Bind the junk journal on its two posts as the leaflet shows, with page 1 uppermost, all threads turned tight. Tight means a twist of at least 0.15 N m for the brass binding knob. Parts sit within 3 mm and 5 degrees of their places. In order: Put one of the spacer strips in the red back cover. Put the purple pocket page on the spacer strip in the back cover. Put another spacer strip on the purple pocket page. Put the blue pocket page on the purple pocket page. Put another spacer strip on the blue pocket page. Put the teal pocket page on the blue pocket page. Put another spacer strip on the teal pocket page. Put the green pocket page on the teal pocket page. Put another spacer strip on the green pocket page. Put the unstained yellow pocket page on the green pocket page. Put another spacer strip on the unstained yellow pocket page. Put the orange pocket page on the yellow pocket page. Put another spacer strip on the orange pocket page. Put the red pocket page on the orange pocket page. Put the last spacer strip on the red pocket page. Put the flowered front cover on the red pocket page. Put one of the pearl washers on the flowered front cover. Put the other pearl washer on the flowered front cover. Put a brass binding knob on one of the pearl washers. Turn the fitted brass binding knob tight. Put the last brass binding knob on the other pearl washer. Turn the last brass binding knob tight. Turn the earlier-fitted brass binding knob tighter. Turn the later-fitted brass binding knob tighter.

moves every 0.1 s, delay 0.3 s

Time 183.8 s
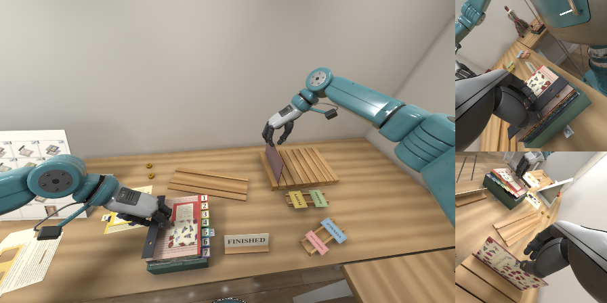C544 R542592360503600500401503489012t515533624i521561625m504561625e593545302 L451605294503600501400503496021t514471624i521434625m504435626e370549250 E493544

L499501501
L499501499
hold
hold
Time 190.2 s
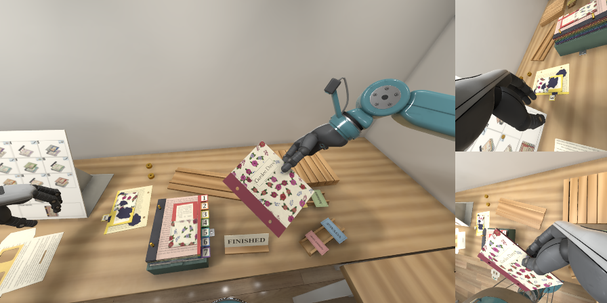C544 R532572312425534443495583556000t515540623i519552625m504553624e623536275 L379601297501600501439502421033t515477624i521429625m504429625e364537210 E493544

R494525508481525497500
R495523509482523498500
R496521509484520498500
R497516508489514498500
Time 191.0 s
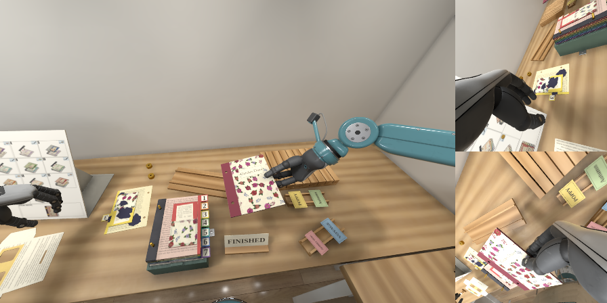C544 R527589319403520486520598504000t515540623i519552625m504553624e622540276 L379601297501600501439502421033t515477624i521429625m504429625e364537210 E493544

hold
B500501500
B497508500
L500500500 B492520500
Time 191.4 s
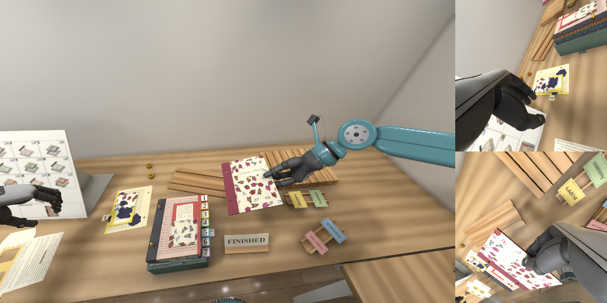C544 R527589319403520488520598502000t515540623i519552625m504553624e622540276 L379601297501600501439502421033t515477624i521429625m504429625e364537210 E493544

B487533500
B483544500
B481551500
R499500500 B481553499
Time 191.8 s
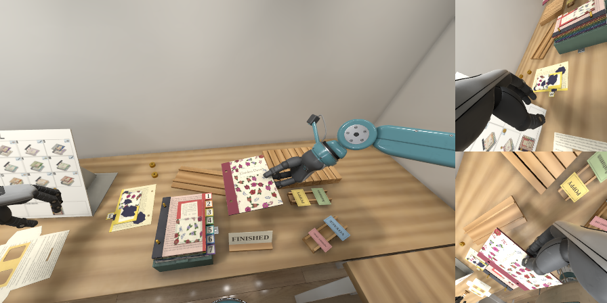C544 R527589319403520488520598502000t515540623i519552625m504553624e623540277 L379601297501600501439502421033t515477624i521429625m504429625e365537211 E493544

B482550499
B484543500
B487533500
B492520500
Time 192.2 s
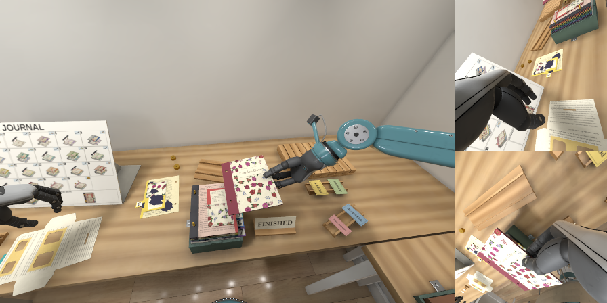C544 R527589319403520488520598503000t515540623i519552625m504553624e625540278 L379601297501600501439502421033t515477624i521429625m504429625e367537212 E493544

hold
hold
hold
L500500500
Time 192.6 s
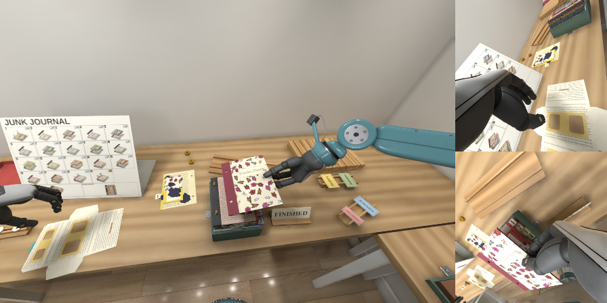C543 R527589320403521488520598503000t515540623i519552625m504553624e623540277 L379601297502600502439502421033t515477624i521429625m504429625e365537211 E493544

hold
hold
hold
Rt502517493i500485493m500496498 E504500
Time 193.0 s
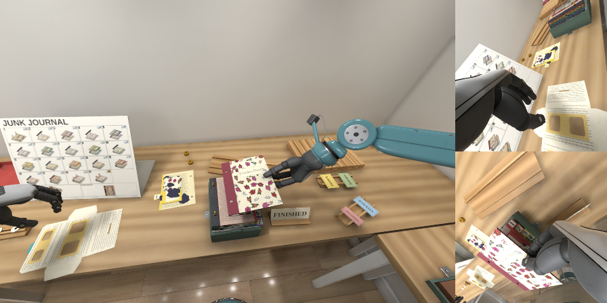C544 R527589319403520488520598503000t515540623i519552625m504553624e622540276 L379601297501600501439502421033t515477624i521429625m504429625e364537210 E493544

E523501
E553502
Ri503484493m501497499 E587504
E612505
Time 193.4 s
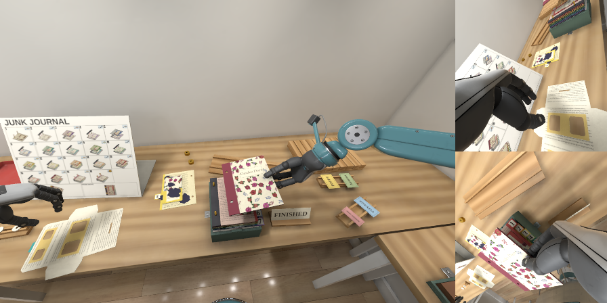C544 R528589319403520489520598502000t514539623i517552625m503553624e623540275 L380601299501600501438502422033t515477624i521429625m504429625e364537212 E493544

E624506
E620505
Rt504518493i502485493m500495498 E600504
E566503
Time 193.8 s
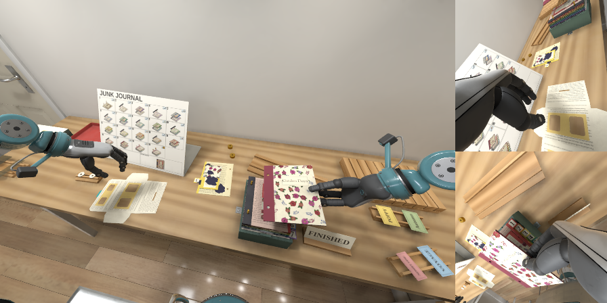C545 R559589302406520526520598495000t513539623i517551625m504553625e631540226 L414600338502600501413502450033t515477624i521429625m504429625e367537263 E515545

hold
Ri501487494
hold
hold
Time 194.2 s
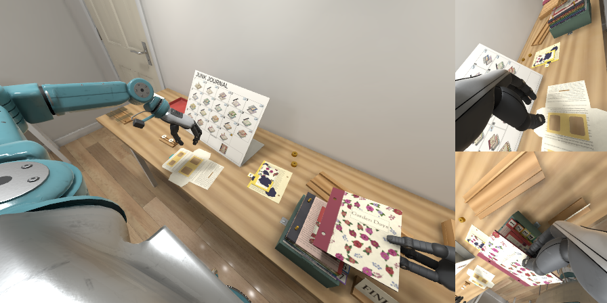C546 R584588272424520561516598487000t514539623i519551625m504553625e619540174 L464600363502600500401502489033t515477624i521429625m504429625e391537313 E539546

Ri499489496
hold
hold
R502502498 L498501503500498500500
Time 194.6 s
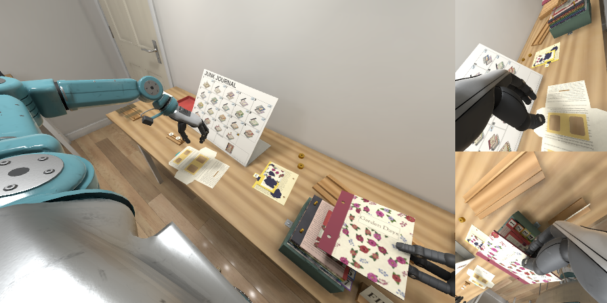C546 R585588270425520563515598487000t514539624i521551625m504553625e617540171 L468600364502600500400502491033t515477624i521429625m504429625e394536316 E540546

R505506496 L494503508500495500500
R505513497 L488507517500489500500
R501521500499500500500 L481511526500483501500
R498521503 L473515536500477501500
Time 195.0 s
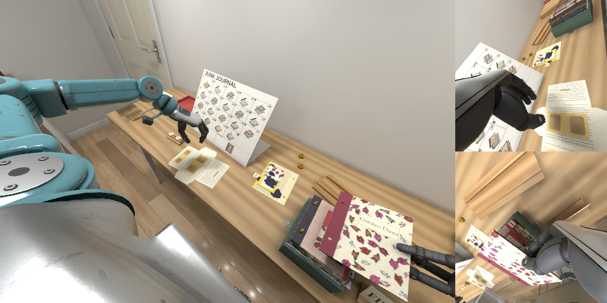C546 R585589269425520564515598487000t515539624i521551626m504553625e617540170 L467600365502600500401502489033t515477624i521429625m504429625e394536316 E540546

R497515504 L466518545500472501500
R497508503 L462519548500469500500
L460520548500468501500
L463519542501471501500
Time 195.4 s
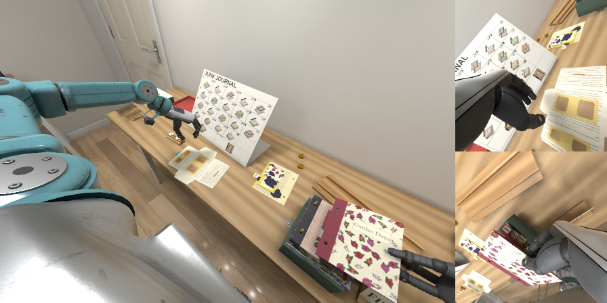C546 R586597269425521563515598486000t515539624i521551626m504553625e617542172 L458606377501600500407501462033t515477624i521429625m504429625e394537316 E540546

L469518534501476501500
L479518522501484501500
L490519511
L496514504500498500500
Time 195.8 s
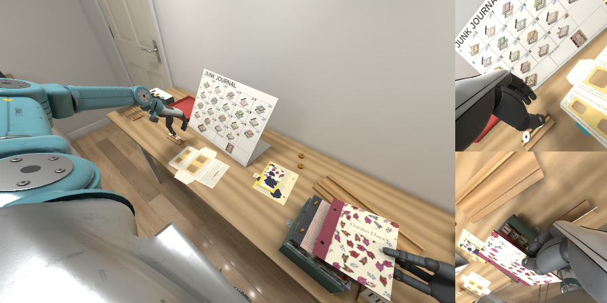C546 R585598270425521563515598486000t515539624i521551626m504553625e617543173 L442614396500600500432500426033t515477624i521429625m504429625e397539319 E540546

L499506501500499500500
hold
hold
hold
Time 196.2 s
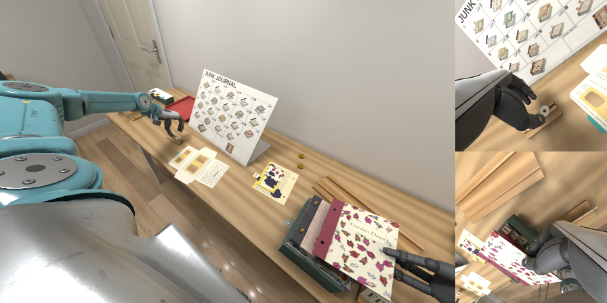C546 R585598270425521563516598486000t515539624i521551626m504553625e617543173 L437620401500600500441500420033t515477624i521429625m504429625e400542322 E540546

Lt500502500i500497501m500501499
Lt500511501i499487502m501513491
Lt500523501i497475501m501524475
Rt504518493 Lt500528499i495475498m502522462
Lt500524497i496480496m501513465
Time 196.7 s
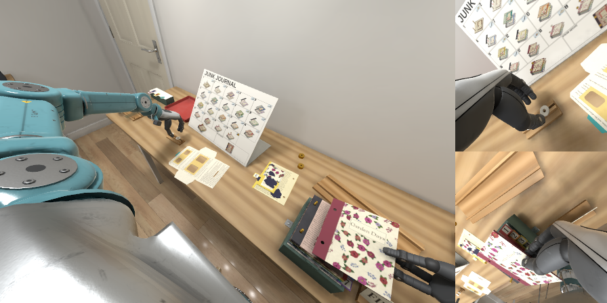C546 R585598270425521563516598486000t515539624i521551626m504553625e617543173 L438620401500600500441500420035t515479624i521427626m504430624e400542322 E540546

Lm501502479
Lm501501490
Lm500501494
hold
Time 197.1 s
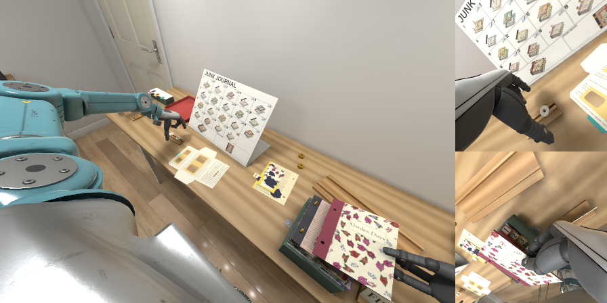C546 R585598270425521563516598486000t515539624i521551626m504553625e617543173 L438620401500600500441500420067t515509624i516398624m506456582e400542322 E540546

R499500501 Lt500491502i499510502
R495501503499501502500 Lt500485502i499516501
R491502507498502504500 Lt500485499i500516495
R486502511498502505500 Lt500489495i500513489
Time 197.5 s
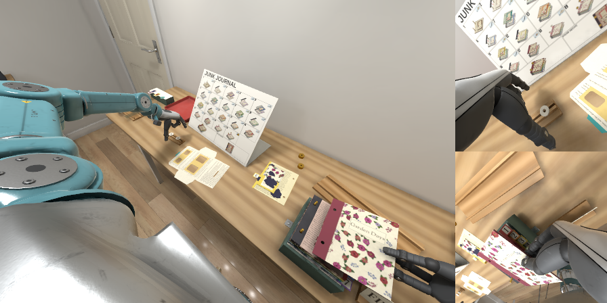C546 R585598270425521563516598486000t515539624i521551626m504553625e617543173 L438620401500600500441500420071t515512623i516395624m506457574e400542322 E540546

R484502514499502504500 Lt500490488i501512484
R486502513499501502500 Lt501489484i501510488
R490501510 Lt501490488i501509494
R495500505 Li500502498
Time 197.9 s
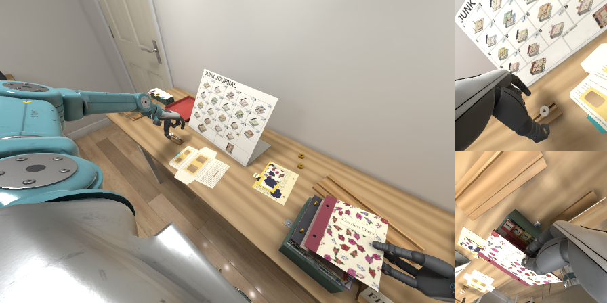C546 R580599274426518565510598483000t515539624i521551626m504553625e618544176 L438620401500600500441500420042t515494621i515418617m506457574e400542322 E540546

Lt500497498i500503500
Lt500495499
Lt500498499i500502500
R500501500 Lt500498500
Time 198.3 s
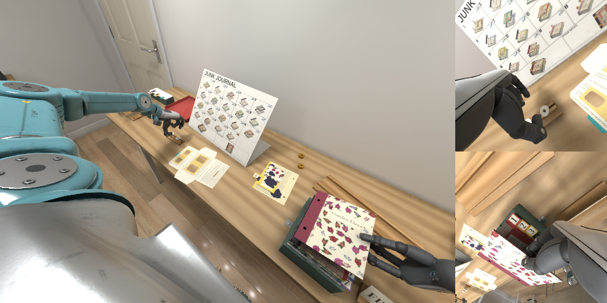C546 R577599277426518565509598483000t515539624i521551626m504553625e619544181 L438620401500600500441500420026t516482607i516427607m506457574e400542322 E540546

R500502500 Lt500499499i500503499
R500504500 Lt500502500i500500501
R500505500 Lt501499500i500499500
R500506500
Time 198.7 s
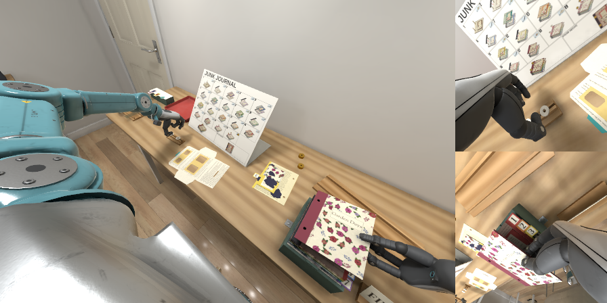C546 R577599277426518565509598483000t515539624i521551626m504553625e619545181 L438620401500600500441500420022t516479607i517429607m506457574e400542322 E540546

Lt500498500
R501502500
R500501501
R499501501
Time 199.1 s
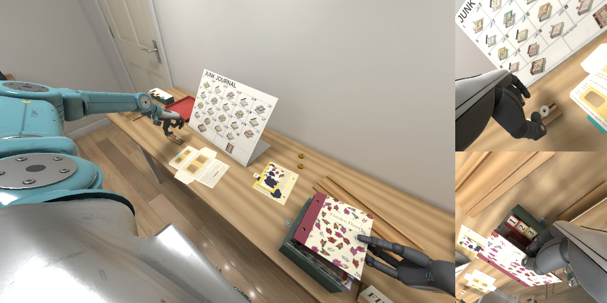C546 R577602277426518565509598483000t515539624i521551626m504553625e619545181 L438620401500600500441500420021t517478606i517429607m506457574e400542322 E540546

R499501500
R499502499
R500502499
hold
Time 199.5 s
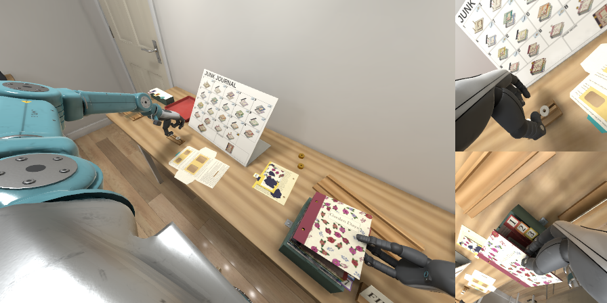C546 R577602277426518565509598483000t515539624i521551626m504553625e619546182 L438620401500600500441500420020t517478606i517428607m506457574e400542322 E540546

hold
L500505500
R501500500 L500511500
R501500500500499500500 L501516500
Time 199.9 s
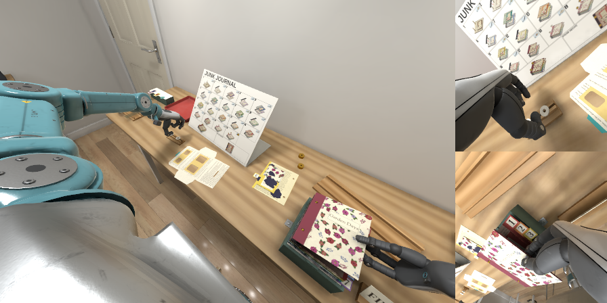C546 R577603277426518565509598483000t515539624i521551626m504553625e619546182 L438620401500600500441500420020t517478606i517428607m506457574e400542322 E540546

R501500500 L501517500
L500516500
R500500501 L500514500
L500511500
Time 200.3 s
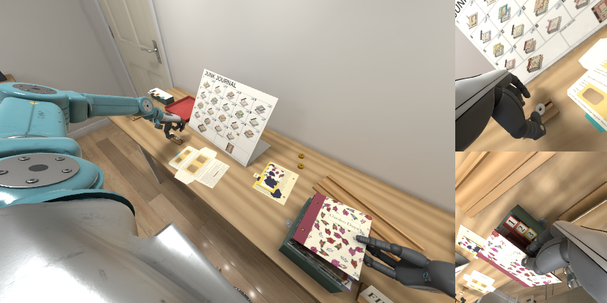C546 R577603277426518564509598483000t515539624i521551626m504553625e619546182 L438625401500600500441500420020t517478606i517428607m506457574e401543323 E540546

L500508500
L500504500
R500500499
Ri498488494m501495497 L500500500
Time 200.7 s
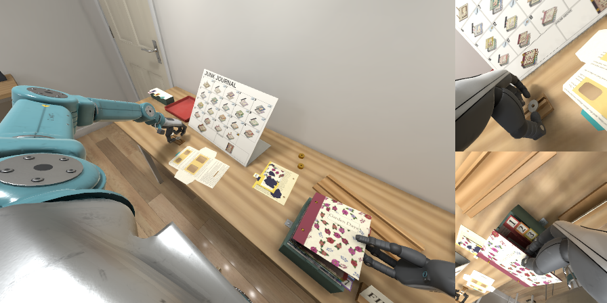C546 R577603277426518564509598483000t515539624i521551626m504553625e619546182 L438631401500600500441500420020t517478606i517428607m506457574e403545324 E540546

hold
Rt503513495i499491496m500496498 Lt500498500i500502500
Rt501505499i501496499m500499500 Lt501495500i501505500
R500499500t500499500i501500500m500501500
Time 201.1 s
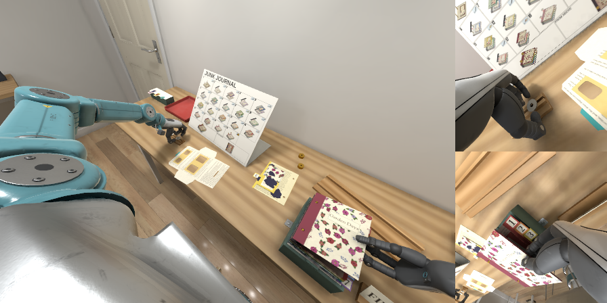C546 R577603277426518564509598483000t515539624i520551625m504553625e619546182 L438632401500600500441500420020t517478606i517428607m506457574e403546325 E540546

R500498500t500499500i501501500m500502500 Li500505500
R500497500t500499500i501502500m500502500 Lt500498500i500505500
Rt500498500i500502500m500503500 Li500505500
R501498499t500495500i500507500m500506500 Lt500498500i500505500
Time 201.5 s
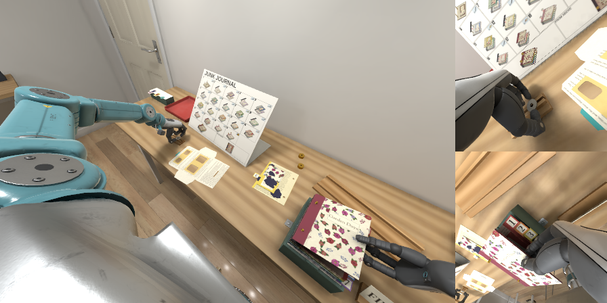C546 R577603277426518564509598483001t515537624i521553626m504554625e619546182 L438632401500600500441500420014t517474606i518433607m506457574e403546325 E540546

R505498496t500494500i500508500m500506500e500496496 Lt500497500i500505500
R510498492t500497500m500505500e499496491 Lt500500499i500501499
R515499488e498498487 L500496500t500498498i500502498m500500498
R516498486e498498485 L500491500m500500497
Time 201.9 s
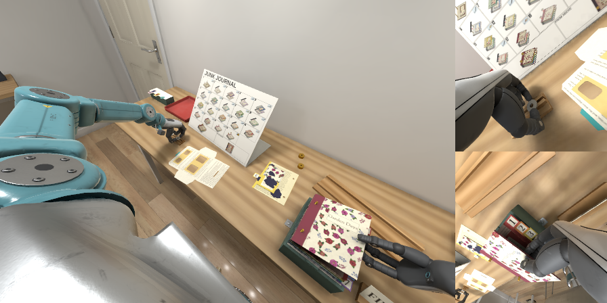C546 R577602277426518564509598483010t515534624i521558626m504559625e619546182 L438632401500600500441500420010t517472607i518438608m506457574e403546325 E540546

R513492489 L500479500t501496499i501503499m500500497
R509485492t500499500 L505470498500502500500t500499500m500500497
R506474495500499499500 L522470492500507500500i500503499m500500497
R506469496501497497500 L542477484500513500500i500503499
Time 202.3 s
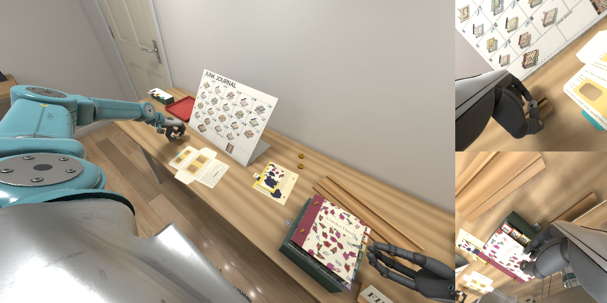C546 R583601272426518564509598483016t515532624i521562626m504563625e618544177 L438629401500600500441500420008t517471606i518438607m506457572e403545324 E540546

R511486497503489490500 L554484479500517500500m500499499
R516508498504482482500 L559489475500519500500
R519520499505478478500 L560490473500520500500
R519522501505477477500 L559490471499520500500
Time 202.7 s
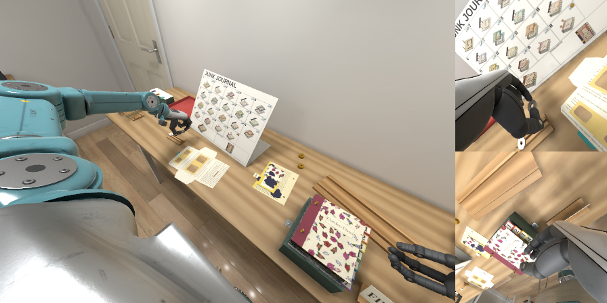C546 R587590269424520562514598484016t515531624i521562626m504563625e618541172 L450617396500600500430500428008t518471606i518438608m506457568e400541322 E540546

R520521503506477477500 L558490469499520500500e516502513
R520519505506477477500 L557490468500519499500
R521517507505478477500e502497516 L555490467500519499500
R521515509505478477500e502497516 L554491464499520500500
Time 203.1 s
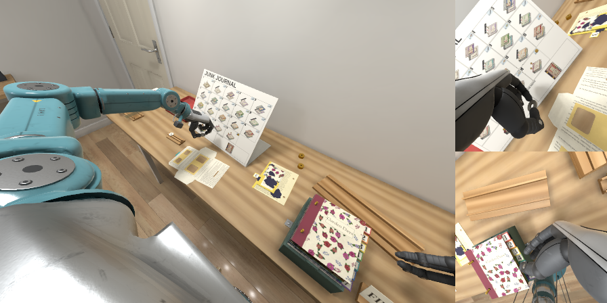C546 R594599268418543538547589501016t515531624i521562626m504563625e618541177 L475613384499600500413499451009t518471606i518438608m506456568e404543326 E540546

R522512511506477477500e501498515 L554490463499520500500
R523511512506477477500 L553490462500519500500
R523509514506478477500 L551490460500519499500
R523508516505478477500 L550491459499519499500
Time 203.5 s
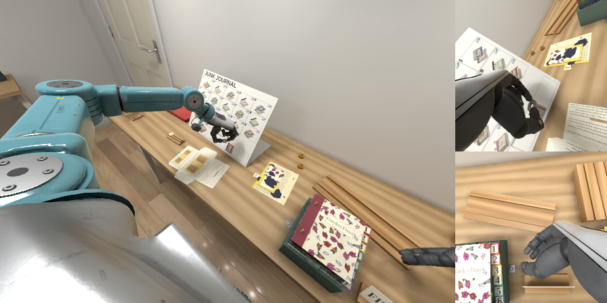C546 R604607271428567515568567528016t515531624i521562626m504563625e619541184 L499609369499600500402499479009t518471606i518438608m506456568e413544332 E540546

R524506519505478477500 L549490458499519500500e539502514
R525505520506477477500 L548490456500519500500e541501512
R526503522506477477500 L547490455500519500500e545500510
R526501523506478478500 L546490454500519500500
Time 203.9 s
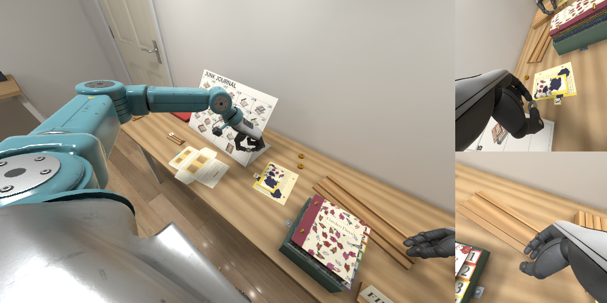C546 R615612277452588501572540557016t515531624i521562626m504563625e620541190 L521605352500600500400500507009t518471606i518438608m506456568e427547338 E540546

R524500522505480480500e499499513 L545491453500519500500
R521499519504483483500e498499512 L544491452500518499500
R515498514504488488500e499499508 L542491450499518499500
R509498509503493492500 L539492451499517500500
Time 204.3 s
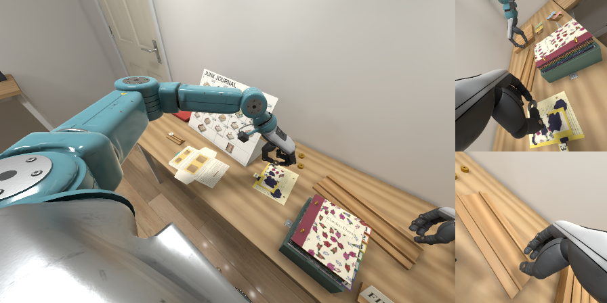C546 R627613286483599497557512581016t515531624i521562626m504563625e619541196 L541600332499600500406499535009t518471606i518438608m506456568e446547342 E540546

R504500504501497496500 L533500458500515500500
L525507468500511499500
R500500500 L513514482500506499500
L504515494
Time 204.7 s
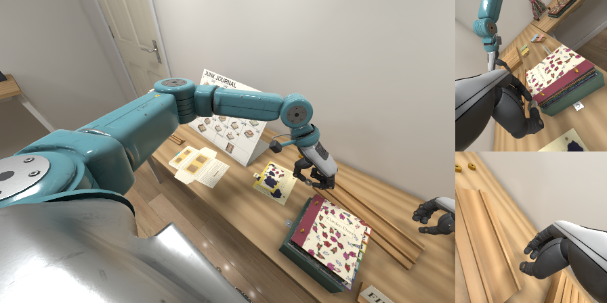C546 R633613291500600500544500590016t515531624i521562626m504563625e619541200 L559597311499600500419499558009t518471606i518438608m506456568e468547341 E540546

L500510500
L500504500500500500500
hold
hold
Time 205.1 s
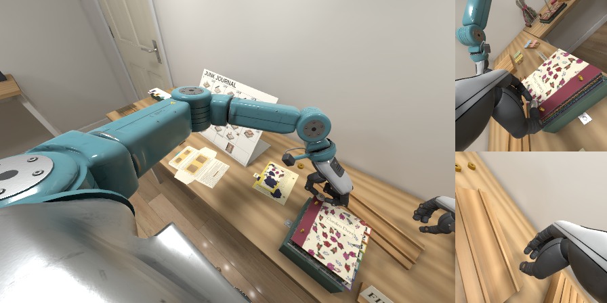C546 R634613291500600500544500590016t515531624i521562626m504563625e619541201 L564602305500600500424500565009t518471606i518438608m506456568e477551337 E540546

L499504500
L499508499
L499510498
L500509498e501501499
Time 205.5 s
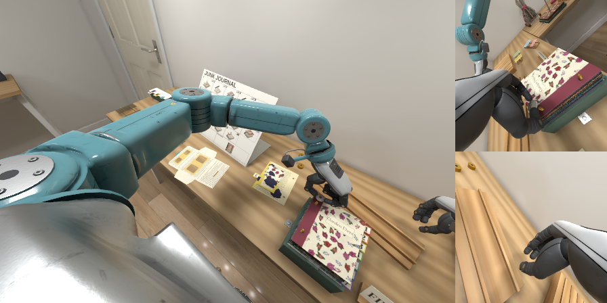C546 R634613291500600500544500590016t515531624i521562626m504563625e619541201 L564603305500600500424500565009t518471606i518438608m506456568e478551337 E540546

L500506499
hold
L500502500
L500503500
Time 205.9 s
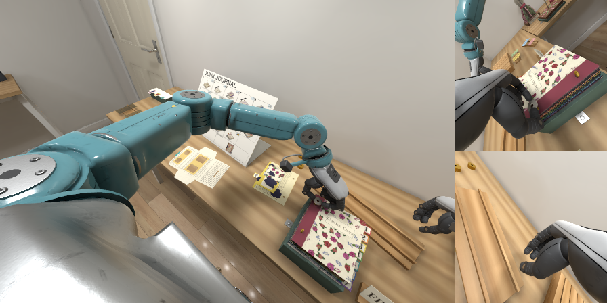C546 R634613291500600500544500590016t515531624i521562626m504563625e619541201 L563607304500600500424500565009t518471606i518438608m506456568e477553337 E540546

L501503501
hold
L499500500
L498500500
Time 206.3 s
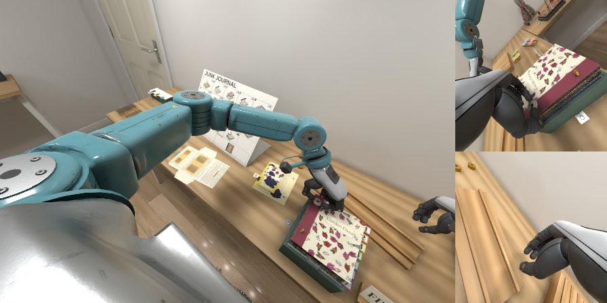C546 R634613291500600500544500590016t515531624i521562626m504563625e619541201 L563608304500600500424500565009t518471606i518438608m506456568e478553337 E540546

L499500500
L500501499
hold
L500502500
